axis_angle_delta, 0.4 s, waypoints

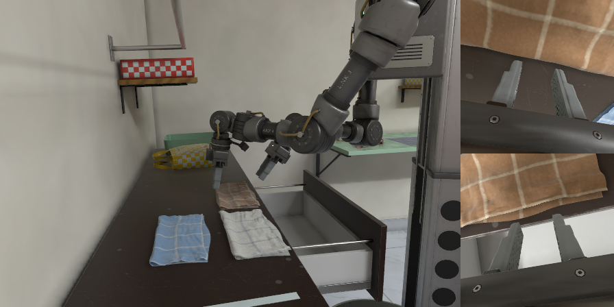R 439 13 858, 55 22 -80, 36 -93 -1, 38. L 579 95 847, 16 7 -99, -37 93 0, 38. Base. Camera 254 1085 1162, 26 -94 -20, -97 -26 -4

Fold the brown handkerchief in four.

right position: 4.4 4.0 -1.5; rotation: -0.68 0.72 -0.16 0.5
left position: -0.3 -0.5 -0.6; rotation: -0.30 0.64 -0.71 1.5
base: 0.0 0.0 0.0
